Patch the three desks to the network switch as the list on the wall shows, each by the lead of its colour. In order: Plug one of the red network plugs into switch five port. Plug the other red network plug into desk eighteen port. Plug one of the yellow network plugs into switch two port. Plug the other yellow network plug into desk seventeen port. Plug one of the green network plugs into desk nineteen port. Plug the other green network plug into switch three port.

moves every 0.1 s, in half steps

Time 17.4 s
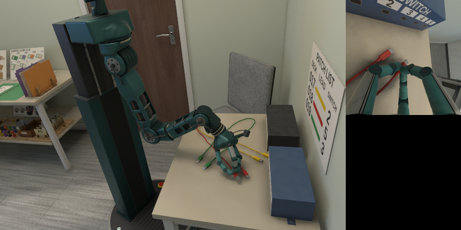C530 R534675432519571432426464443003t500486652i500500645m487507652e456656486

R503450470500468500500i499499500m518487488
R501460460500456500500t500516491i498498499m519486486
R497474452500452500500i498498499m519485486
R495486446500452500500t499518490i496497498m521484484
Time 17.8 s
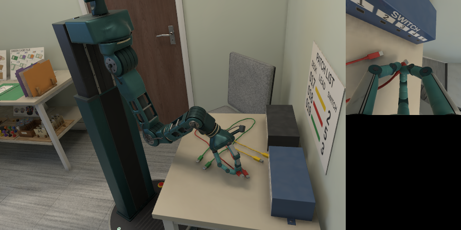C530 R535667423539571441447465423003t500486651i500500645m487507652e458655479

R495498442500452500500t499517490i497498498m519485485
R495504440500452500500t499518490i496497498m521483484
R499510440500452502500t499517490i498498499m519484485
R503514440500452500500t499515492i500499501m517485488
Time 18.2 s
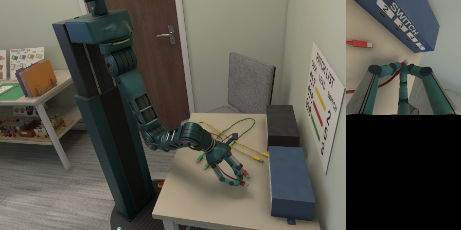C530 R535668411557571458477464409002t500486651i500500645m487507652e460651467

R513516440498450498500m517485487
R521520442496452496500t499515491i500499500m517485487
R533520451498462500500t499517490i497497498m519483485
R539516461502472504500t499519488i494496496m522482482
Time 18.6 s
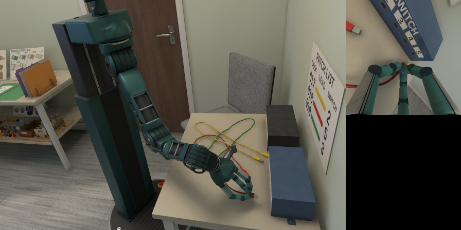C530 R540673400568569477506464407003t500486651i501500646m487507652e465643452

R536512477502484504500t499521487i492494495m524480480
R528508489t499521487i493495495m524480480
R518504494500500502500t499519489i496496497m521482483
R510502496t499515492i501499501m517484487
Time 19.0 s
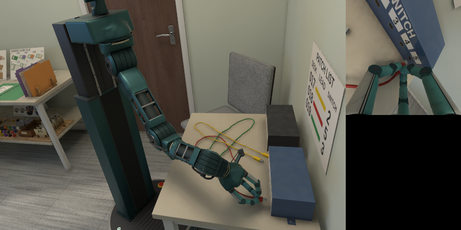C530 R546674398568571481511465407002t500486651i501500646m487507652e471636446

R504502498t499515492i501499501m517484487
Rt499516492i501499501m517484487
Rt499516491i501499501m517483487
Rt499516491i500498500m517483487
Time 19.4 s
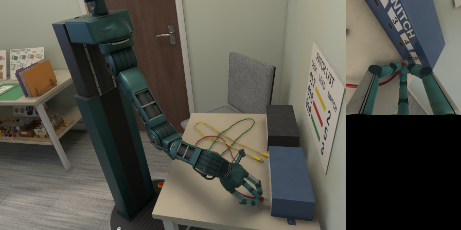C530 R546674398568571481511465407003t500486651i502501647m487507652e471636446

Rt499516491i500498500m517483487
Rt499516491i500498500m517483487
Rt499516491i500498500m517483487
Rt499516491i500499500m517483487
Rt499516491i500499500m517483487
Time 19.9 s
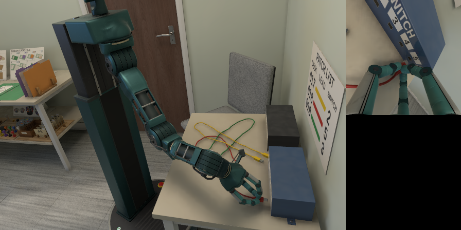C530 R546674398568571481511465407003t500486651i501501647m487507652e471636446

Rt499516491i500499500m517483487
Rt499516491i501499500m516483487
R502500500500498494500t499516491i501499500m516483487
R506500498500498484500t499516490i501499500m516483486
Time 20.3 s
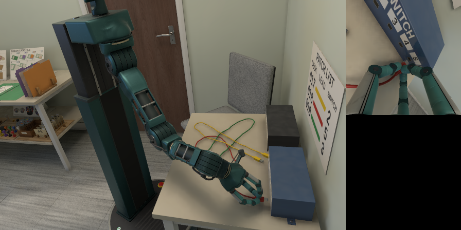C530 R546674398570569481510465407004t500486651i502501647m487507652e471636446

R508500496500500484500t499517490i501499500m516483486
R510500498t499516490i500498500m516483486
R510500498t499516491i500498500m517483487
R512500498t499516491i500498500m517483487
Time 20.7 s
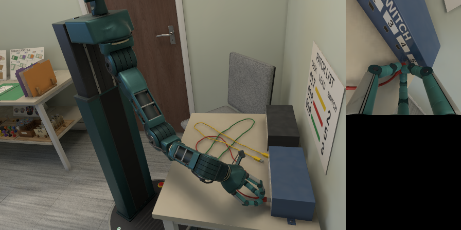C530 R548674397574565481508464407004t500486651i502501647m487507651e470636446

R510500498t499516491i500498500m517482487
R510498498t499515491i496498497m516483487
R510498496t499517490i493496495m519481485
R510500496t499519489i491495493m521480483
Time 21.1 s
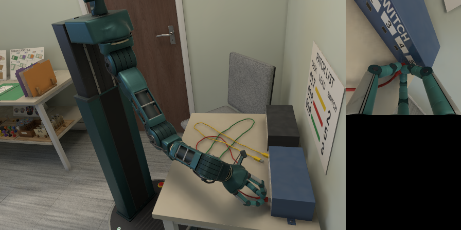C530 R549674397574565481508464407003t500486651i501501646m487507651e471635445

R510500498t499521487i489494492m524479481
Rt499521487m523479480
Rt499521487m523479481
R506502498t499521487m523479481
Rt499521487m523479481
Rt499521487i491495493m523479480
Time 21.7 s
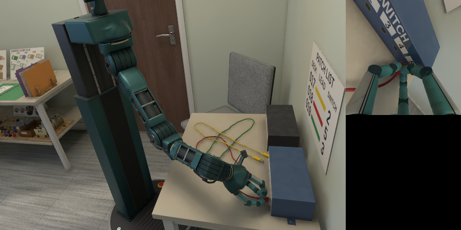C530 R550674397574565481508464407002t500487651i501500646m487507651e472635445

Rt499521487m523479480
R508502498t499522487i490494493m524478480
R514502496t499522486i490494492m524478479
R518502496t499522486m524478479
R520502494t499522487i490494493m524478480
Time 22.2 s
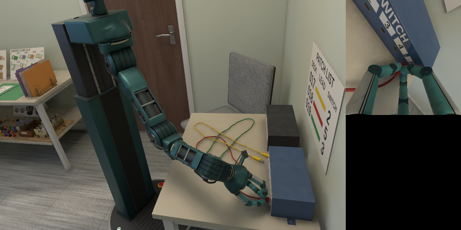C530 R550674397573565482508464407002t500487651i501500645m487507651e472634444

R522502494t499521487m524478479
R524502494t499521487m524478479
Rt500520489i487492490m526485481
R520504494
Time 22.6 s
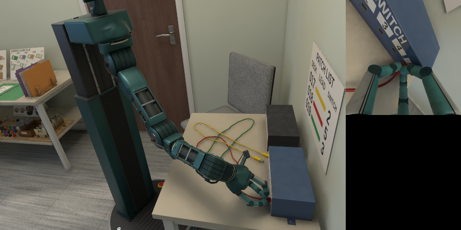C530 R552674396573565481508464407002t500487651i500500644m487507651e473633444

hold
hold
R504502500
R496500502
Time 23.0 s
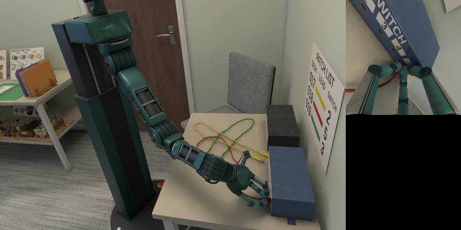C530 R552674396574565481508464407003t500486651i499499644m487507651e473633444

R494500504
hold
Rt500515492i494497496m520488487
Rt500516491i493496495m522487486
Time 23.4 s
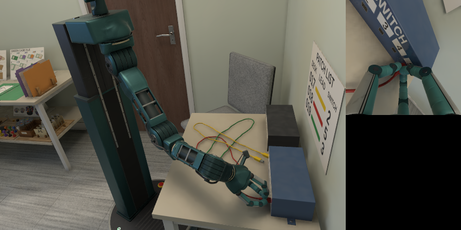C530 R552674396574565481508464407003t500486651i499499645m487507651e472634445

R500498500500500500500t500519489i491495492m524486483
hold
Ri491495493
hold
Rt500516491i493496495m521487486
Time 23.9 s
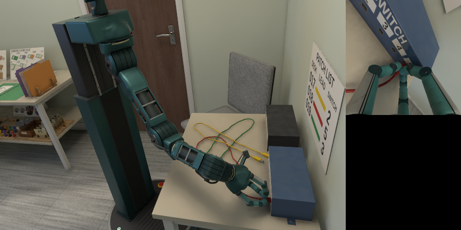C530 R552674396574565481508464407003t500486651i499499644m487507651e472634445

Rt500507497i497498498m509494495
Rt500499500i501500500m499500500
Rt500499500
Rt500499499i502501500m499501499
Rt500498499i503502500m499501499
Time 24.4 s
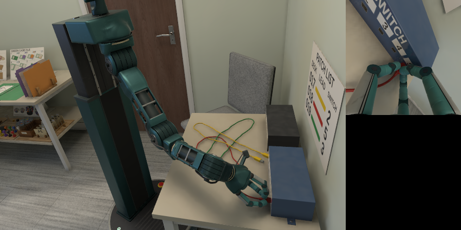C530 R552674396574565481508464407006t500484651i500500644m485509652e472634445

Rt500498500i503502501m498501500
Rt500498500
Ri506503503
R492494504i510506505
R482484510t500499501i512507506
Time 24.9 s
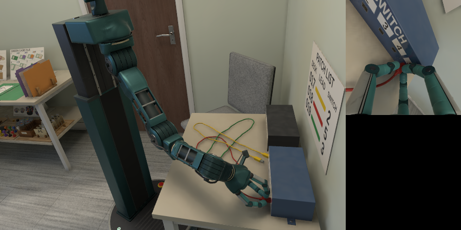C530 R551673396574565481508464407013t500481651i506504647m484509652e472635445

R472472521500504500500i510506505m499501501
R467464535500510502500t500497501i508505503m497502501
R471464553500522502500t500496501i506503502
R479470570502538502500t500497500
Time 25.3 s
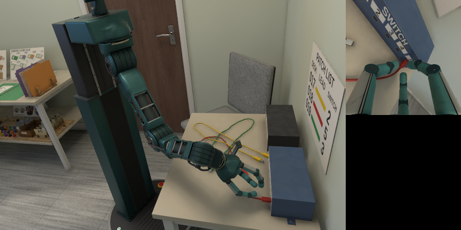C530 R545666403571565475500464407025t500478653i517510652m481511653e467642452

R486480584502546502500
R494486588502548502500i501501500
R500492590502548502500
R502498590502548502500
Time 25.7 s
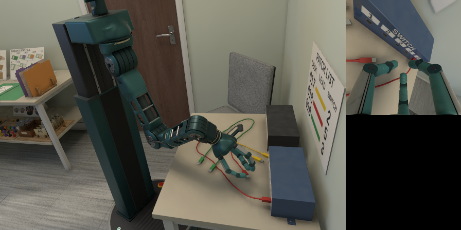C530 R543663421557567453469465412028t500477652i519511652m481511653e462652471

R506506588504548502500
R508510584504548502500
R509512574502548504500
R507516564502548504500
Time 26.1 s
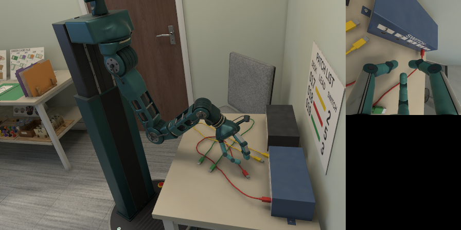C530 R543665438536569438441465427029t500477652i520511652m481511653e462655483

R507516548502544502500
R505516532502536500500
R504514518502526500500
R502512510500518502500
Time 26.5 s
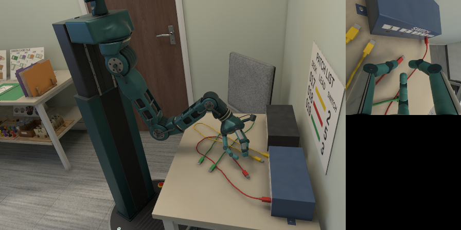C530 R544668445517570431424465445029t500477652i520511652m481511653e465654488

R502508504500510502500
R502506502500506500500
R500502500
hold
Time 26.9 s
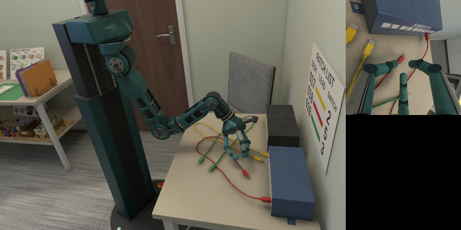C530 R544670446513570430421464450029t500477652i520511652m481511653e466654488

hold
hold
R500506488
R502512476502498500500
R503520466502494500500
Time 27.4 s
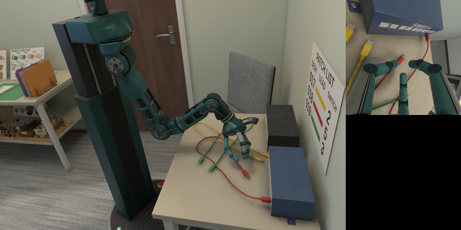C530 R544671444513571431422465449029t500477652i520511652m481511653e465654487

R503524462500492500500
R501532464498492500500
R501536472500492500500
R500534484500494500500
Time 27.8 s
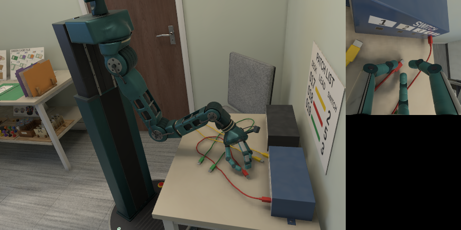C530 R545677436517571431425465445029t500477652i520511652m481511653e463654485

R500524492
R500516498
R500508500
R500504500
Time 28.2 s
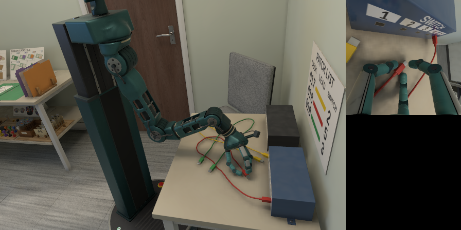C530 R545681436518571431425465444028t500478652i520511652m481511653e462655485

Rt500502500i498499500m503498499
R500504500t500504501i496498500m504498500
R500506500t500506501i494497500m506497500
Rt500509500i491495500
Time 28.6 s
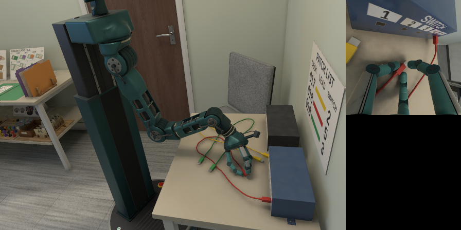C530 R545681436518571432425465444019t500483652i516509652m484509653e462655485

Rt500504500i496498500m505497500
Rt500499500i495497500m500500499
Rt500508496i491495495m511494494
R500502498t500516491i482490487m520488487
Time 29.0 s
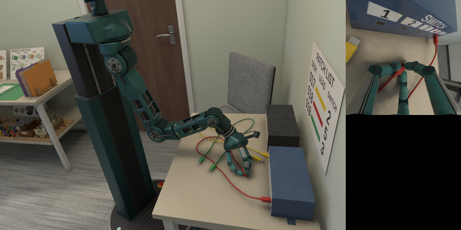C530 R545682436518571431425465444010t500486652i509505652m486508652e462655485

Rt500522487i477487481m528484480
Rt500516492i491495494m521488487
Rt500517491m522487486
Rt500516491i497498499m520488487
Rt500518490i495497497m522486485
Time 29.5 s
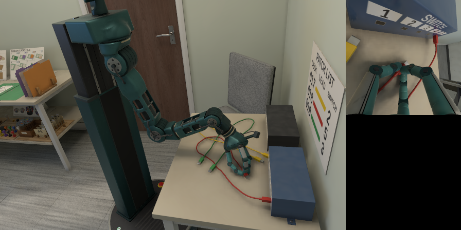C530 R545681436518571431425464444003t500487652i500500645m487508652e462655485

R500498500t500521487i492495494m526484481
R502486500t500522487i491494494m527483480
R506470504500498500500t500520489i494496497m524485483
R514454512500486500500t500516491i499499500m519487487
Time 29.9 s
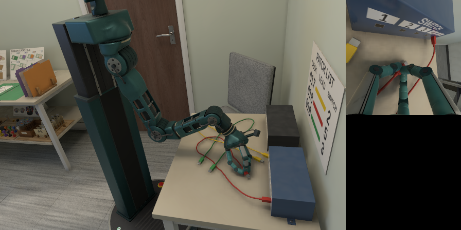C530 R545679436518571432426464443002t500487652i500500645m487507652e463655485

R518448522500474500500m519487487
R519452534500462500500t500517490i498498499m520486486
R519462546500452500500m520485485
R521476558500448500500t499519489i496497498m523484483
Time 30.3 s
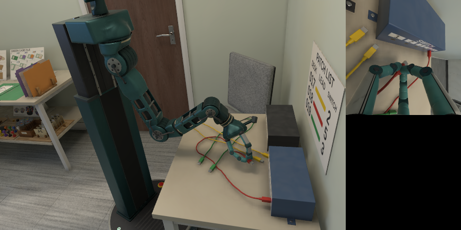C530 R550669443536570438443464426002t500487652i500500645m487507652e465654484

R521486570502446500500t499522487i493496496m525482481
R522494582502446500500t499523486i492495495m526481479
R522498588500448500500t499522486i493495495m526481479
R522504594500448500500t499522486m526481479
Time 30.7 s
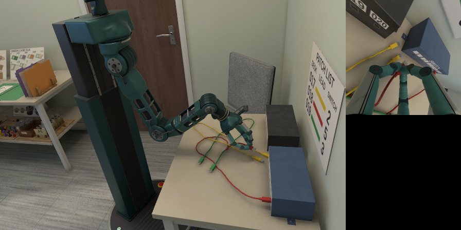C530 R555667460556570457475464410002t500487652i500500645m487507652e464654486

R522508598500448500500t499522486i493496496m526481479
R522512598502454502500t499522486i494496496m526480479
R526514599502462500500t499522486i494496496m525480479
R530516597500476500500t499523486i494496496m525480479
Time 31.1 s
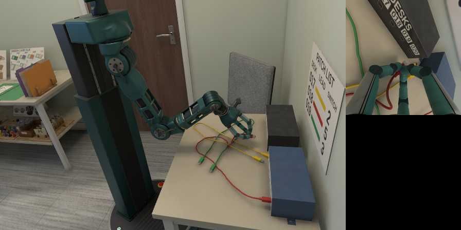C530 R561669482567571478507464407002t500487652i500500645m487507652e466654488

R536518593500490500500t499517490i501500501m519483485
R541518575t499517490i501500501m520483484
R543516555t499520488i499498500m522481482
R539512529t499522486i495496497m525480479
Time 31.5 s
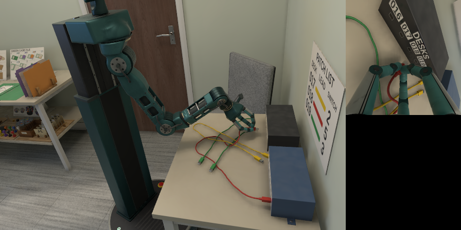C530 R569673498568571480511464407003t500487652i501501646m487507652e471652493

R532508511t499523486i494496496m526479478
R520504500t499523486m526479478
R510502498t499517490i501500501m519482484
Rt499516491i503501502m518483486
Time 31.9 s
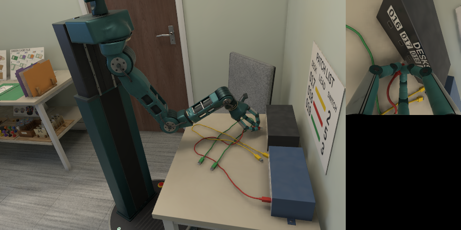C530 R574674499568571481511464407003t500487652i501501646m487507652e475650494

R500500500t499517490i503501502m519482485
Rt499518490i502500502m519482485
Rt499518490i500499501m519482485
R502500500t499518490i500499500m519482485
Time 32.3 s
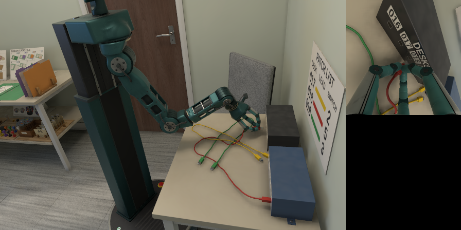C530 R574674499568571481511464407004t500487652i503502648m487508652e475650494

R508500500498500492500t499518490i499499499m519482485
R514500500494500484500t499518490m519482485
R514500500t499518490i500499500m519482485
R514500498498500494500t499518490i500499500m519482485
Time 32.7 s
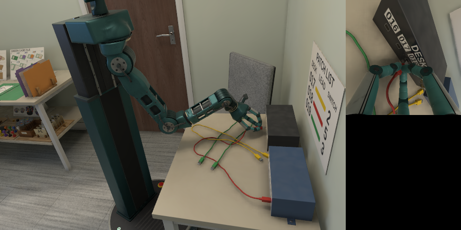C530 R576674499573565479508461408004t500487652i503502648m487508652e473651494

R512498496t499518490i500499500m519482485
R510500496t499518490i500499500m519482485
R510498498t499517490i491495492m520483485
R510498498t499515492i494496495m517485488
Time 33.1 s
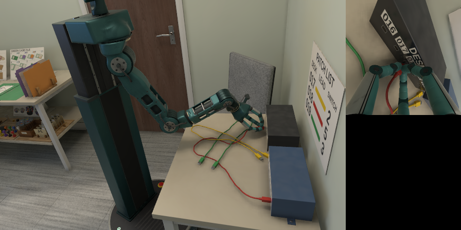C530 R578674499573565479508461408003t500487652i502501647m487508652e475650494

R510500496t499517490i496498497m519482485
R512500496t499519489i496498497m521481483
Rt499521487i493496495m524480480
R506500498t499523486i491495494m526478478
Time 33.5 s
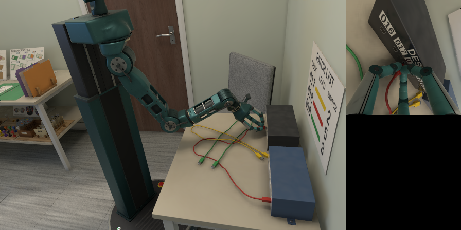C530 R579674499573565479508461408003t500487651i501501646m487507652e476650494

Rt499522486m525479478
Rt499522487m525479479
Rt499522486m525479478
R510502496t499523486m525478478
R514502496t499523486m526478478
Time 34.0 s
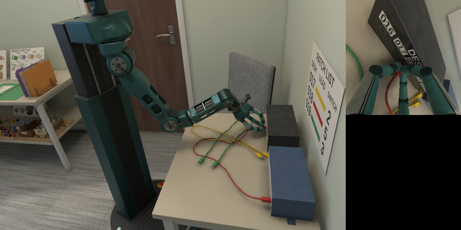C530 R580674499573565479508461408002t500487651i501500645m487507652e476650494

R518502494t499523486m526478478
R522502494t499523486m525478478
R522502492t499523486i492495495m525478478
R522504494t499523486m525478478
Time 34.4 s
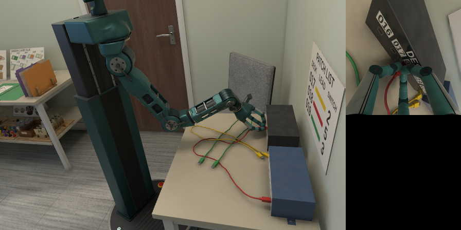C530 R581674498573565479508462408002t500487651i500500645m487507652e477649494

R518502494t500522487i486492489m527484480
hold
hold
R504502498
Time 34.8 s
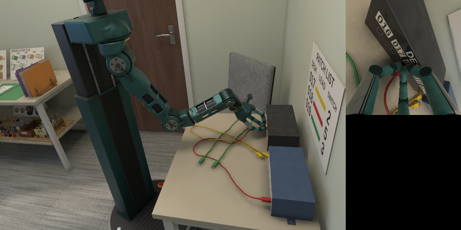C530 R581674498573565479508462408002t500487651i500500645m487507652e478649494

R492502502
R492502502
Rt500520489i490494492m525486483
Rt500521488i489493491m526485481
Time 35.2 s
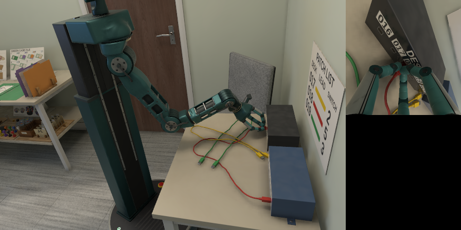C530 R581674498574564479508461408002t500487652i499500645m487507652e476650494

R494500502t500522487i487493490m527484480
R500500500500500500500
hold
R498500500
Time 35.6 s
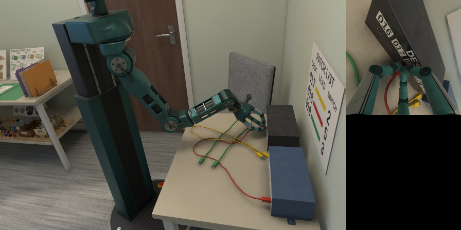C530 R581674498574564479507461408003t500487652i499499645m487507652e476650494

hold
Rt500519489i490494492m524486484
Rt500508496i496497497m511494494
Rt500499500i501500500m499500500
Rt500499500
Rt500499499i502501500m499501499
Rt500498500i503502501m499501500
Rt500496500i504502501m497502500
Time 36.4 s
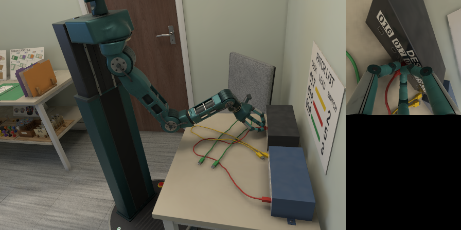C530 R580674498574564479508461408007t500484652i501500645m485509652e476650494

Rm497502500
Rt500498500i504502501m498501500
Ri509505504m500500499
R500498500i511506505m501500500
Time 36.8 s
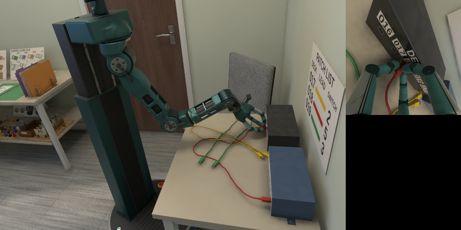C530 R580674498574564479508461408014t500481652i506503647m482510652e476650494

R492492502t500499500i510506505
R482480504500500502500i510506505
R468468499500506502500i509505504
R458460491500512502500t500498500i505503501m498501500
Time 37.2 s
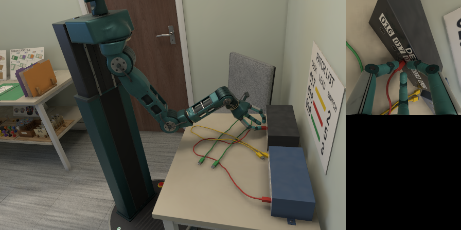C530 R577670499573565478507461408023t500480652i517510652m483510652e474651494

R456462477502524502500t500497500m497502500
R461468465504538502500
R467480453502546502500
R475490446502548504500
